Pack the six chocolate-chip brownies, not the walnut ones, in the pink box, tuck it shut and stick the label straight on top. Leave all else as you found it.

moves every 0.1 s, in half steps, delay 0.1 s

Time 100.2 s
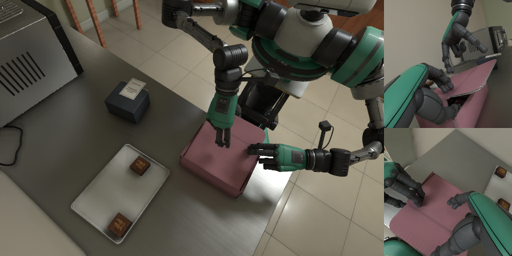C559 R541632328539590516461532414096t515489623i524605624m507605625r490541566l479539560e495599417 L562646316436571530577561518029t515475624i524431625m507431625r490460567l479461559e684653335

R503500498
Lm499503500
hold
hold
R500504500
R502508499 Lm500502499
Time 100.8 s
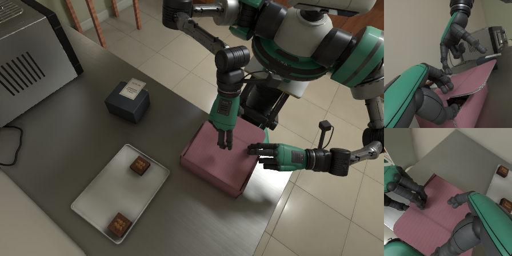C559 R542632328540590516461532414096t515488623i524605624m507605625r490541566l479539560e495599417 L562645316436571530577561517029t515475624i524431625m506432626r490460567l479461559e684653335

R503516501
R504522500498498501500 L501500502
R504522500 L508498498
R503518498 L517496493t500503500i500497500m500498499
R502510499 L528494484
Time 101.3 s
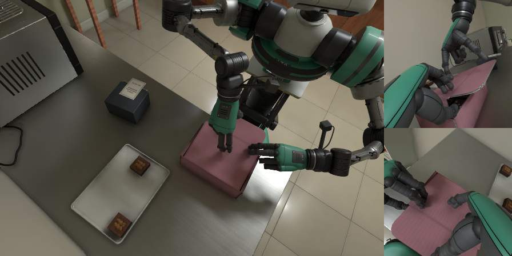C559 R543637327540590515462532413096t515488623i524605624m507605625r490541566l479539560e495601417 L563645315437571530577561518029t515476624i524430625m506432625r490460567l479461559e685652335

R500506500 L535494477497502499500m500496500
R501504502498500501500 L535494468491506496500t500507501i500494500m500491501
R502506503497500502500 L527492459485510495500t500503500i500497500m500496501
R502510503493500504500 L515490450479512491500t500508500i500493500m500492500
R503516505491500505500 L505490449473516490500t500501500i500499500m500499500
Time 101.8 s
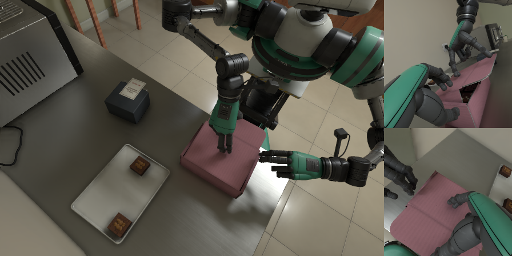C559 R543638328538592512461528412096t515488623i524605624m507605625r490541566l479539560e494602418 L571644306441576527580560507043t515482624i524424625m506424625r490460567l479461559e685650334

R504518507487500505500m499501500 L498490448470518488500t500506500i500494500m500494500
R505518509487500505500 L495492447470518488500t500502500i500498500m500498500
R502514508491500505500 L486492448468518489500t500507500i500493500m500493500
R502510503495500503500 L476496447468518489500t500511500i500489500m500489500
L457500446468518489500t500516500i500485500m500485500
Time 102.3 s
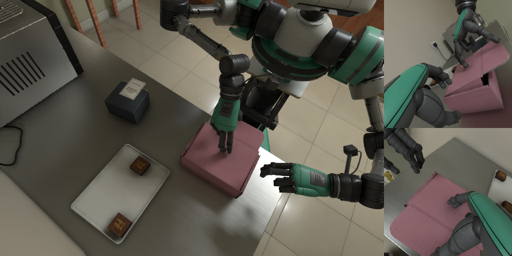C559 R544642329533594503460517410096t515488623i524605624m506605625r490541566l479539560e493603422 L569642292452587513584549478060t515491624i524415626m506415625r490460567l479461559e671645324

L440506445469518486500t501517500i500483500m500483500
L424508445469518486500t500513500m500488500
Rm500501501 L414512448468518489500m500493500
L411518459472516491500
L413524474476514491500
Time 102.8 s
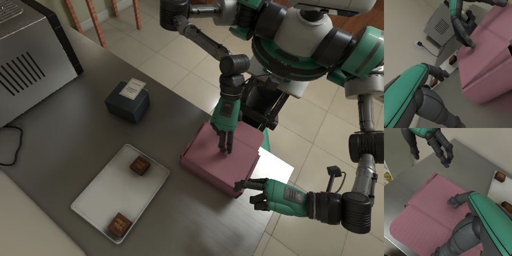C559 R544642328533594503460516410096t515488623i524605624m506605626r490541566l479539560e493604422 L550645278463593497583531453095t515508624i524398626m506398625r490460567l479461559e644635318

Rm499502500 L415532496483508494500
L419540519489504497500
L429546537e466512513
Re499492503 L442544543
Rm499502499 L459536540498500501500
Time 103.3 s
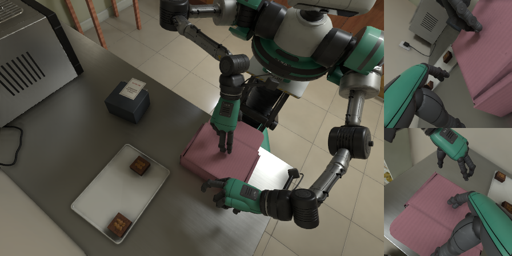C559 R544642329533594503460517410096t515488623i524605624m506605626r490541566l479539560e493603422 L531655283466594490581524447095t515509624i524398626m506398625r490460567l479461559e630633320

L472528535
L485518525
L495510515
Rm500501500 L500504507
hold
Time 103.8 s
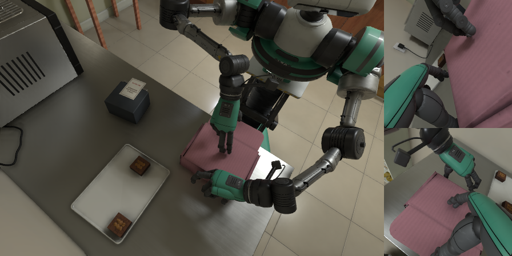C559 R544642329533594503460517410096t515488623i524605624m506606625r490541566l479539560e493603422 L527660289466593490581524447095t515509624i524398626m506398625r490460567l479461559e630637322

hold
R501502502m500500501 L501500502
R501504502497500502500 L503500505
R501512502490500506500 L508500509
R502520503482500508500 L510498513500502500500
R503526505473500513500 L506500510
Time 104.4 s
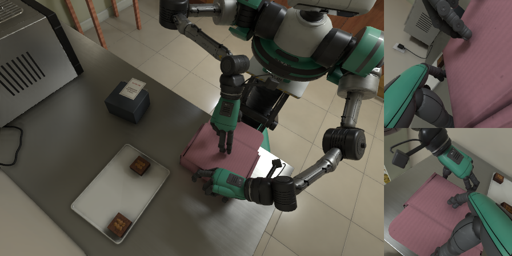C559 R544644329529595496459509409096t515488623i524605624m506605626r490541566l479539560e492604424 L528660290465593490581524446095t515509624i524398626m506398625r490460567l479461559e632638322

R504528507468500516500 L504500507
R504526507465500520500
R504522507465500520500m500499499 Li500499500
R504520507464500521500
R503522505464498521500t499503501
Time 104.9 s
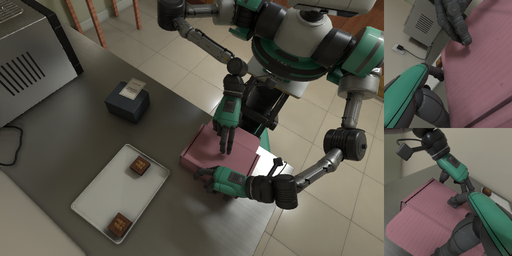C559 R544649329513594468461475411096t516486623i524605624m506605625r490541566l479539560e489609430 L529660291465593490581524446096t515508624i523397625m506398625r490460567l479461559e632639322

R505524504465500523500
R504524502465500523500t499503501e498536508 Li501500500
R504518502465500520500e501534506 L500500500i502500500
R504510502469500518500t499500500e500530504
R501494497474500515500 Li502500499
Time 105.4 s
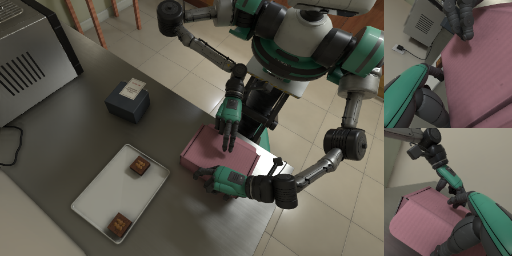C559 R544652329497582442469444423096t515491624i524605624m506605625r490541566l479539560e489617433 L529660291465593490581524446095t515508624i523398626m506398625r490460567l479461559e632639322

R497478490481500511500
R490462483486500508500 Li502499499
R488450479490500506500t499503501 Li502498498
R484446477488502507500t499506502 Li502497498
R484450477484502509500t499507502e500484496 Li502495497
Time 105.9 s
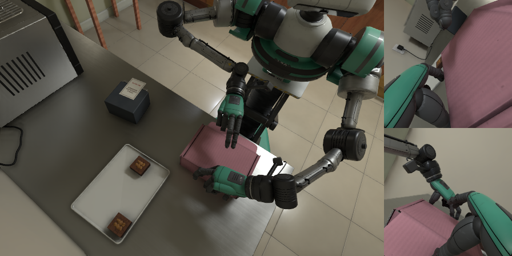C559 R542642326492574434473434430096t515485622i524605624m506605625r490541566l479539560e489616432 L529660291465593490581524447094t515508624i523400626m506398625r490460567l479461559e632639322

R485462479479500512500t499507502 Li502494497
R490472483478500513500 Li502493496
R495484491488500507500t500499500 Li502492496
R498490497500500500500t500497499 Li502493496
R499494498516500491500
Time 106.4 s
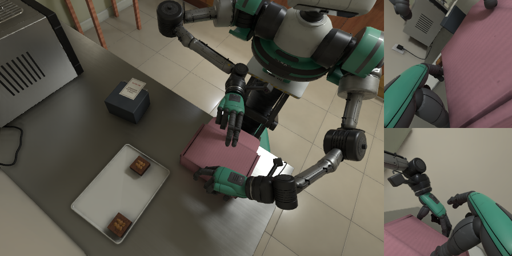C559 R540636322487566426477425438096t515490624i524605624m506605625r490541566l479539560e489616432 L529660291466593490581524446096t515508624i525393622m506398625r490460567l479461559e632639322

R501496502528500484500 Li501500500
R502494503533500481500 Li500503501
R503492505535500480500e501460497 Li500505502
R503492505535500480500e501460497 Li499505502
R503490505534500478500e502464496 Li499505503
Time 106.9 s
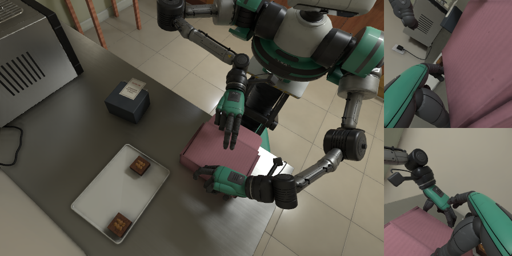C559 R540635323499584446467449421096t515488623i524605624m506605625r490541566l479539560e489607431 L529660291465593490581524446096t515508624i525395623m506398625r490460567l479461559e632639322

R504492507535500477500
R504486507536500479500 Li499502501
R502476508535500480500
R504468507533500481500t500502501i500498501m500498500
R505468504529500483500
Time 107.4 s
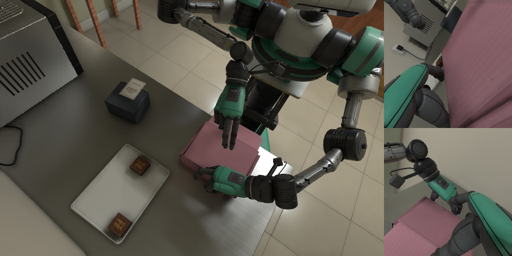C559 R542631326517595474460482410096t515489623i524605624m506605625r490541566l479539560e491600428 L529660291465593490581524446095t515508624i524398625m506398625r490460567l479461559e632639322

R502474499524498486500t500505501i500495501m500496500
R497484495521498488500t500507502i500497501m500498501
R494490494517498490500t500513502i500494501m500495501r500500498l500500498e506488487
R496492493513498490500t500503500i500497500m500495500r501500500l500499500
R497492495508498493500t500504501i500498501m500496500r500500499l500500499
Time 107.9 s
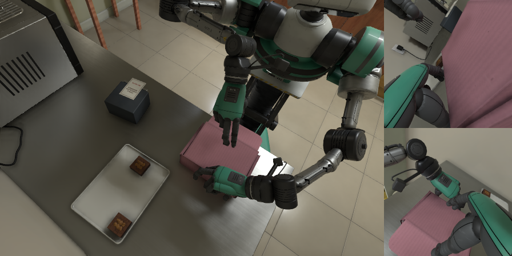C559 R542627325527596491461502408083t515500626i524598626m506599626r490541565l479539559e493597424 L529660291465593490581524446095t515508624i524398625m506398625r490460567l479461559e632639322

R499494498503496498500t500514501i500493501m500491500r500500498l500500498
R500496500t500501499i500498499m500496500r500500501l500500501
R500498500498496501500t500497498i500494499m500495500r500500501
R500496500497496502500t500494498i500495499m500496500
R500496500495496503500t500500499i500497499m500495500
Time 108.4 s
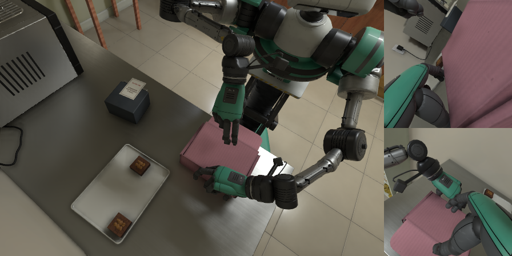C559 R541626325528596493464503407076t515500625i524592626m506591625r490540566l478539560e493597424 L529660291465593490581524446095t515508624i524398625m506398625r490460567l479461559e632639322

R500496500495496503500t500504500i500496500m500495500
R500498500497496502500t500504500i500496500m501496500
R501498502497496502500t500505500i500495500m501495500
R501498502497496502500i500496500m500495500
R500496500497496502500t500504500i500496500m500496500
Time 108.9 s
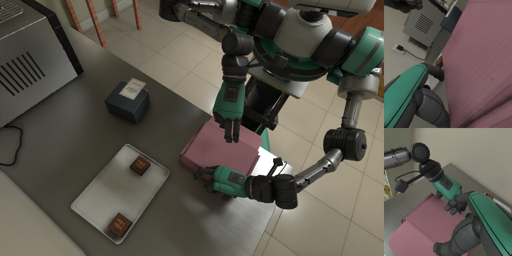C559 R541625325526596490468499405063t515506624i524585625m507584625r490540566l478539560e493597425 L529660291465593490581524446095t515508624i524398625m506398625r490460567l479461559e632639322

Rt500504500i500496500
Rt500504500i500497500
R501500502498500501500t500502500i500499500m500498500
Rt500509500i500496500m500495499r500500498l500501498
Rt500502500i501500500m500499500r500499500l501500500
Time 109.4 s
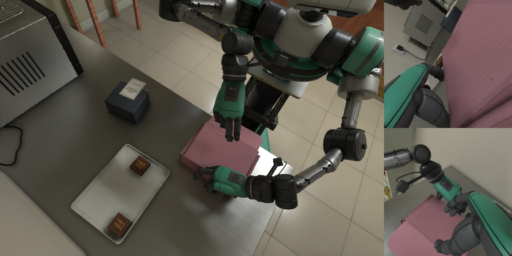C559 R541625325525596489469497405054t515512625i524581626m506580625r490540566l478539560e492598425 L529660291465593490581524446095t515508624i524398625m506398625r490460567l479461559e632639322

Ri500501500m500501500
Rt500496500i500503500m500504500r500500501
R501500502t500491500i500508500m500509500
R503502505498500501500t500487500i500513500m500513500 L501500502500502500500
R505508509495502503500t500483500i500514500m500517500
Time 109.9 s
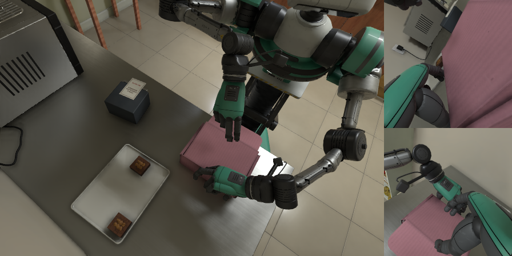C559 R542625325525596488468497405067t515506625i524588626m506588625r490540566l479539560e492598425 L529660291465593490580524446095t515508624i524398625m506398625r490460567l479461559e632639322

R507512512491504505500t500482499i500514500m500518500 L501498502500502500500
R509514516490504506500i500509500
R510514517490504506500i500506500
R510514517490504506500i500503499
R510514517490504506500
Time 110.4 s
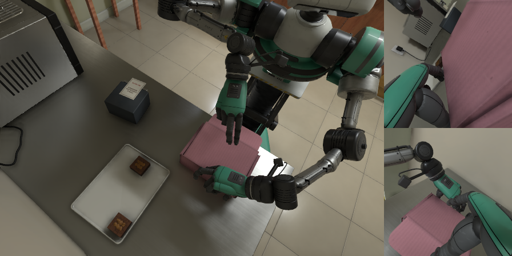C559 R543629329520596479466487407096t515489623i524603625m507605625r490540566l479539560e491599429 L529660291465593491580524445095t515508624i523398625m506398625r490460567l479461559e632639322

R510516517488504507500 Li501500500
R512516516488504507500
R512516516490504506500
R510516517490504506500e497502511 Li501499500
R510516517490504506500
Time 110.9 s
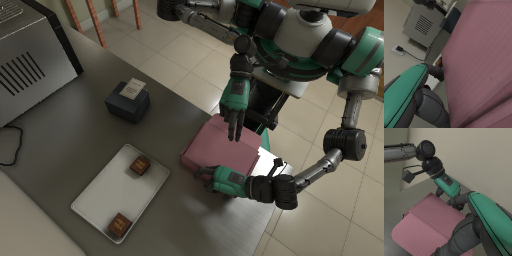C559 R546633332513594469463476410096t515489623i524603625m507606625r490540566l479539560e490601432 L529660291465593491580524445095t515509624i524398625m506398625r490460567l479461559e632639322

R510514517490504506500
R510516517490504506500
R511516515489504504500 Li500501500
R509524511490502503500
R504532507495502503500 L501500502
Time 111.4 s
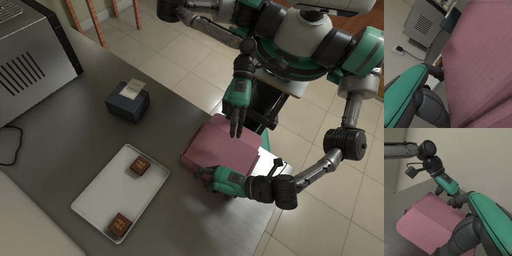C559 R548637336508591460462465414096t515489623i524603625m507606625r490540566l479539560e489604433 L529660291465593491580524445095t515509624i524398625m506398625r490460567l479461559e632638322

R500538500
R497540495498500501500
R496532493
R496518493 Li501501500
R498508497 Li501501501
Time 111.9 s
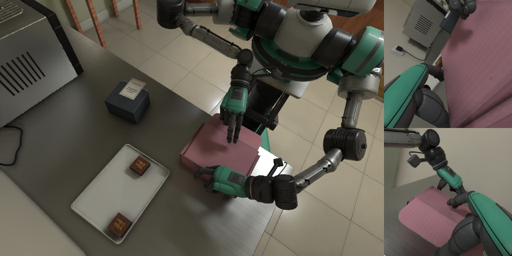C559 R547646334507591458462464415096t515489623i524603625m507606625r490540566l479539560e489609433 L529660291465593491580524445095t515509624i523398625m506398625r490460567l479461559e632639322

Li501502501
hold
hold
R498498497502500499500e502490496
R498498492
R495498487497500502500
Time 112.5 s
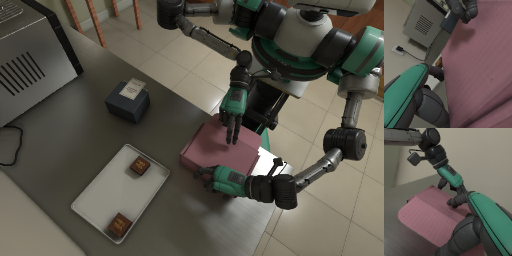C559 R547646334507591459462465415096t515489623i524603625m507606625r490540566l479539560e489608432 L529660292465593491580524445095t515509624i524399626m506398625r490460567l479461559e632639322

R493500483491500505500
R489498481486500508500
R485494479480500514500 Li500501500
R484488477473502518500t500506502
R484484477470502520500t499509503 Li501500500
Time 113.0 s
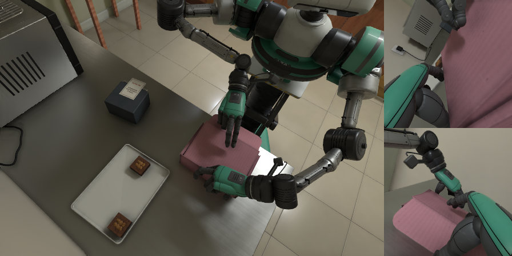C559 R544645330501586449465453419096t516482621i524603625m507606625r490540566l479539560e489611431 L529660291465593491580524445094t514509624i522400626m506398625r490460567l479461559e632639322

R486480480469500518500t499511504 Lt501500500i502499500
R486476480471500517500t498512504e500508500
R487474482472500516500t498512504 Li503500500
R488472479475500517500t498511503
R491480484479500515500
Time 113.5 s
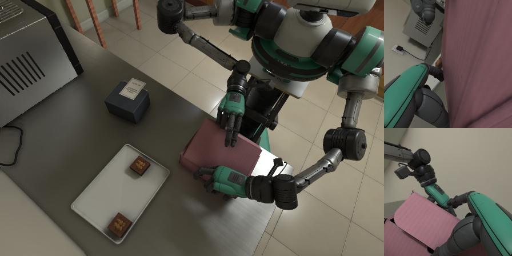C559 R541639324488571430474430434096t515489623i524603625m507606625r490540566l479539560e489613431 L529660291466593491580524446095t515508624i523399626m506398625r490460567l479461559e632639322

R493486488481500511500 Li503500500
R496494493488500507500
R497496495493500504500t499502500
Rt500501500 Li503501500
Lt501500499
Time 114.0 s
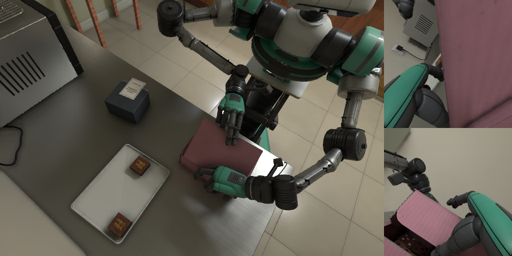C559 R539636322484562423479422441096t515493624i524603625m507606625r490540566l479539560e489615431 L529660291466593491580524446095t515508624i523399626m506398625r490460567l479461559e632638322

Rt500501500
Rt499500500 Lt501499500
Rt500499499 Lt500500501i502500501
R500500500503500498500 Li502501501
R500498500509500495500
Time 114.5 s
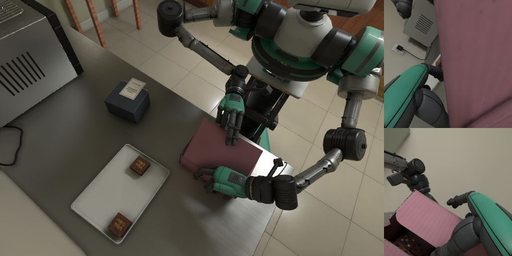C559 R539636322484562423479422442096t515491623i524603625m507606625r490540566l479539560e489615431 L529660291466593491580524446095t515509624i524399626m506398625r490460567l479461559e632639322

R499498498516500488500
R499498498523500484500t500503501e500472500 Lt500499500
R499498498530500480500
R499498498533498481500 Lt500500499
R499498498534498478500
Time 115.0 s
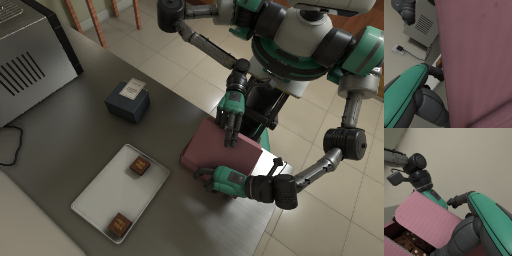C559 R540636323492577436470437428096t516490623i524603625m507606625r490540565l479539560e489608431 L529660291465593491580524446093t515507624i524399626m506398625r490460567l479461559e632638322

R500496500534500478500t499503500r500500501
R500496500534500478500 Lt500502500i502501501
R501494502534500478500r500500502e504466495 Lt500501500
R502486503534500478500t499503501 Li503501500
R503478505534500478500t499504502i500501500m500498500 Lt501498500
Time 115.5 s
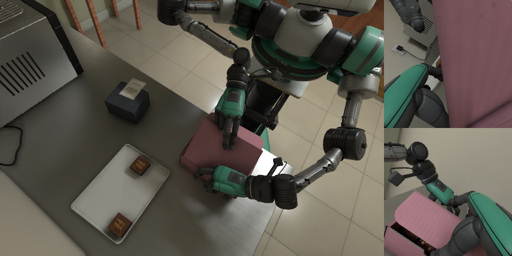C559 R541635324508592461461466414096t516492623i524603625m507606625r490540566l479539560e491600429 L529660291465593491580524446095t515509624i523399626m506398625r490460567l479461559e632639322

R503470505530498480500t499503501m500499500 Lt501497500i503501500
R502466503527498482500t499504501i500499500m500496500r500500499 L503502501t500500501i502499500
R501472497522498487500
R499482494519498489500t499503501i500497500 Li502498499
R496490493516498491500t500503501i500499500
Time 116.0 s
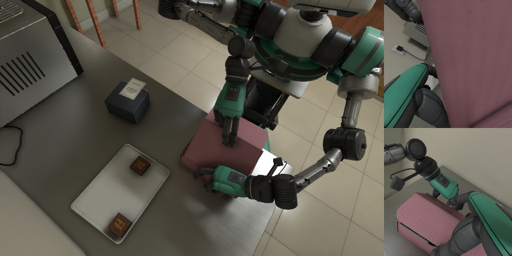C559 R542628326523596483459494409091t515495624i524602625m506602625r490540566l479539560e492596426 L529660291465593491580524446095t515508624i524399626m506398625r490460567l479461559e632639322

R496492493514498492500t501500500i500497500m500497500 Li501499499
R497494495510498494500t501499500i500496500m500495500
R500494496507498496500i500495500m500495500
R501496497502496499500i500495500m500495500 Li501497498
R500496500498496501500t500504500i500499500m500499500 Li501497498
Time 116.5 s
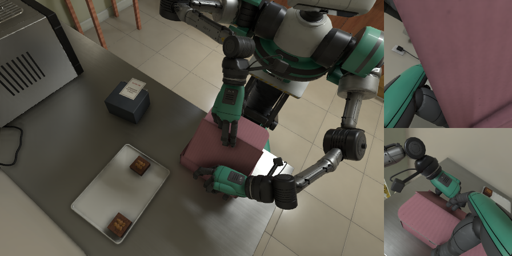C559 R541627325529596493461505408087t515495625i524596625m506597625r490540566l479539560e494596423 L529660291465593491580524445094t515508624i524400626m506398625r490460567l479461559e632639322

R499496503497496502500t500516502i499495501m500494500r500500498l500500498 Li501496498
R500496500495496503500t500523502i499492502m500492500r500500497l500500497 Li501495497
Rt501530500i499487501m500487499r500500497 Li501494497
R502498499497496502500t501533498i499484501m500484499r500500497l501500497 Li502493496
R502500499497496502500t500531498r500500497e500492504 Li502492496
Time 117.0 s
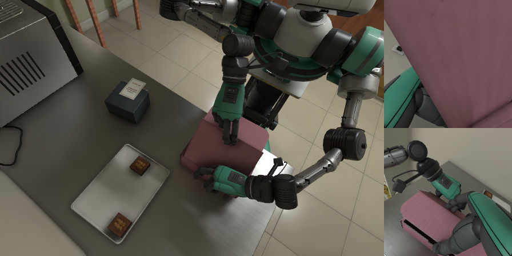C559 R541626325527596491464501407073t516505626i523592626m506593625r490540563l479539557e493596424 L529660292465593491580524445095t515508624i523397625m506398625r490460567l479461559e632639322

R502500499497494502500t500530496i500481499m500481498r500500497l501501497e500494504 Li502492496
Rt499529496i500480499r500500497 Lt500501500i502492496
R503500501499496503500r500500497l500500498 Li502493496
R503500501t497526497l500500498 Li502493496
R503500501500496500500 Li502493496
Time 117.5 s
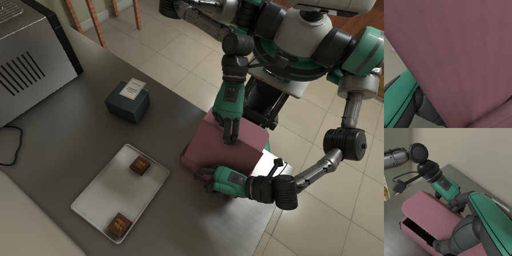C559 R541625324525596488466497406067t518510625i523592626m506592626r491540559l479539553e493595425 L529660291465593491580524445096t515509624i524394624m506398625r490460567l479461559e632639322

Rm500481497r500501498 Li502493496
Rt496526497l500501499 Li502493496
R503500501502496499500 Li502494496
Li501494496
Rt496526497r499501499l500501499 Li501495496
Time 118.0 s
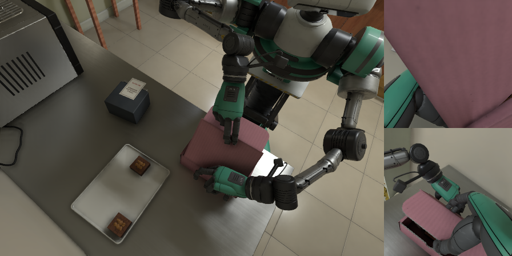C559 R541625324525596488466497406068t517509625i522592626m505592625r491540557l479541552e493595425 L529660291465593491580524445096t515509624i525392623m506398625r490460567l479461559e632639322

Rt496520498i501485500m501486498
Rt499507500i500495500m500495500r500501500
Rt501500500i500501500m500501500r501499501l500499501 Li501498499
Rt500499500i500502500m500502500 Li500502501
Ri500502500m500502500 Li500504502
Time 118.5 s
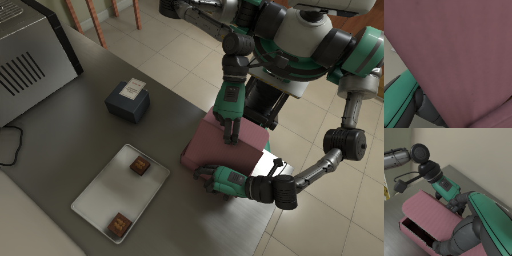C559 R541625325525596489467498406073t518506625i522594626m505594625r491540557l478540552e493595425 L529660291465593491580524445096t515509624i525389621m506398625r490460567l479461559e632639322

Rt499500500 Li500504502
R500500500m500501500 Li500506503
Li500507504
hold
R500498500t500501501i500500501 Li500504502
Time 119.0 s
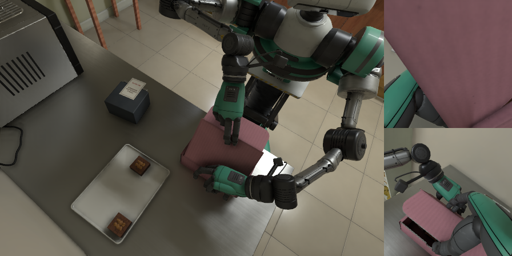C559 R541625325525596489468498405075t517505625i522595625m505595625r491540557l478540552e493595425 L529660292465593491580524445096t515509624i524396625m506398625r490460567l479461559e632639322

R500496500502500499500 Li500503501
R499490498509500495500
R498484497516500491500t497495499i502500499m501499500r499500509l501499508
R495478491520500486500t497498499i502502499m501498500 Li500501500
R493476488521500485500t498507500i501498500m501494500r499501505l500500505
